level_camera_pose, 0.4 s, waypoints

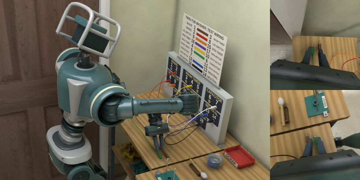R 175 1097 1362, 20 87 -46, -91 -1 -41, 17. L -48 1098 1847, 15 84 53, 96 -26 14, 24. Base. Camera 1149, 2 49 87, 100 -5 0
R544774590520587454409499459017 L488774712515584553596474514024 B500500500

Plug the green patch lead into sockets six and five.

R544783590 L489783712
